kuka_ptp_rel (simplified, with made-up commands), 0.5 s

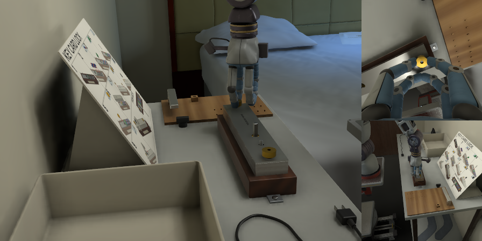R joints 24 13 135 0 32 90, 643 -150 878, 0 0 -100, -40 -92 0, 16, tips 18 -15 146, 18 16 145, -18 4 142, -18 -4 142. Torso joints 341. Camera 855 799 1205, -6 -93 -36, -99 9 -5

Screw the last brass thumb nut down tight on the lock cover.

PTP_REL {A1 -1.00, A2 0.15, A3 -0.29, A4 0.11, A5 0.15, A6 22.88}
GRIP(0.9)
